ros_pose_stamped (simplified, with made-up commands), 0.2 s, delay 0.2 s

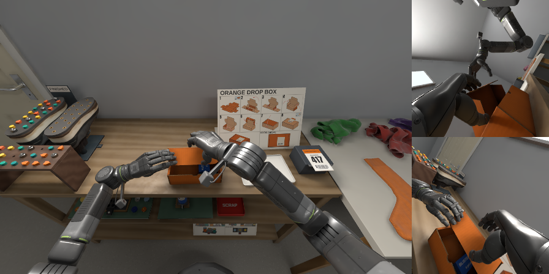R 453 31 985, 36 29 -89, 69 56 46, 62, tips 15 9 125, 21 85 126, 4 85 125, -12 86 122, -28 87 109. L 455 142 911, 45 -83 -32, 27 47 -84, 70, tips 9 -10 125, 21 -95 125, 4 -96 125, -12 -97 121, -28 -91 108. Base. Head 0 42. Camera 87 1 1409, 73 0 -69, 0 -100 0
right_pose: {position: {x: 0.4526, y: 0.0314, z: 0.9852}, orientation: {x: 0.418, y: 0.877, z: 0.214, w: 0.101}}
right_gripper: {position: 0.0615}
right_thumb: {thumb_x: 0.0151, thumb_y: 0.0085, thumb_z: 0.1245}
right_index: {index_x: 0.0209, index_y: 0.0848, index_z: 0.1256}
right_middle: {middle_x: 0.0039, middle_y: 0.0854, middle_z: 0.1253}
right_ring: {ring_x: -0.0123, ring_y: 0.0860, ring_z: 0.1219}
right_little: {little_x: -0.0277, little_y: 0.0874, little_z: 0.1093}
left_pose: {position: {x: 0.4550, y: 0.1421, z: 0.9113}, orientation: {x: -0.006, y: 0.814, z: -0.514, w: 0.272}}
left_gripper: {position: 0.0704}
left_thumb: {thumb_x: 0.0095, thumb_y: -0.0099, thumb_z: 0.1247}
left_index: {index_x: 0.0211, index_y: -0.0951, index_z: 0.1253}
left_middle: {middle_x: 0.0037, middle_y: -0.0955, middle_z: 0.1252}
left_ring: {ring_x: -0.0122, ring_y: -0.0968, ring_z: 0.1213}
left_little: {little_x: -0.0275, little_y: -0.0914, little_z: 0.1084}
base: {forward: 0.0000, left: 0.0000, turn_left: 0.000}
head: {pan: 0.002, tilt: 0.731}

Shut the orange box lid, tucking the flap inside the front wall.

right_pose: {position: {x: 0.4532, y: 0.0344, z: 0.9858}, orientation: {x: 0.426, y: 0.874, z: 0.207, w: 0.105}}
right_gripper: {position: 0.0617}
right_thumb: {thumb_x: 0.0151, thumb_y: 0.0084, thumb_z: 0.1245}
right_index: {index_x: 0.0209, index_y: 0.0849, index_z: 0.1256}
right_middle: {middle_x: 0.0039, middle_y: 0.0856, middle_z: 0.1253}
right_ring: {ring_x: -0.0123, ring_y: 0.0862, ring_z: 0.1219}
right_little: {little_x: -0.0276, little_y: 0.0874, little_z: 0.1093}
left_pose: {position: {x: 0.4548, y: 0.1415, z: 0.9067}, orientation: {x: -0.010, y: 0.816, z: -0.514, w: 0.265}}
left_gripper: {position: 0.0793}
left_thumb: {thumb_x: 0.0145, thumb_y: 0.0002, thumb_z: 0.1243}
left_index: {index_x: 0.0211, index_y: -0.0954, index_z: 0.1251}
left_middle: {middle_x: 0.0037, middle_y: -0.0928, middle_z: 0.1252}
left_ring: {ring_x: -0.0122, ring_y: -0.0955, ring_z: 0.1215}
left_little: {little_x: -0.0276, little_y: -0.0913, little_z: 0.1087}
base: {forward: 0.0000, left: 0.0001, turn_left: 0.000}
